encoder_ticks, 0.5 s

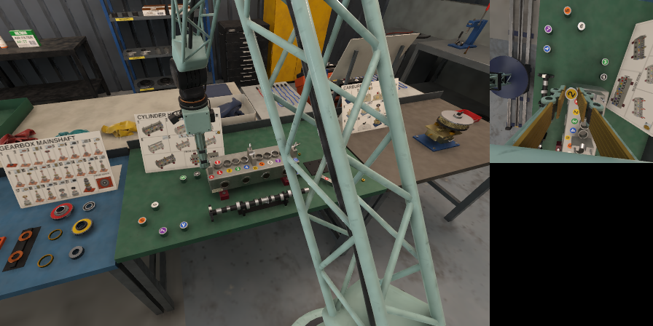R joints -14 33 111 1 36 103, 714 171 1048, 0 1 -100, 100 1 0, 30. Torso joints 186. Base. Head -16 43. Camera 59 187 1621, 70 -20 -68, -27 -96 0
1891,2419,3310,2057,2459,3216,30,186,0,0,2048,1866,2539

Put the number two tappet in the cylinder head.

1984,2456,3229,2047,2507,3131,20,186,0,0,2048,1866,2539
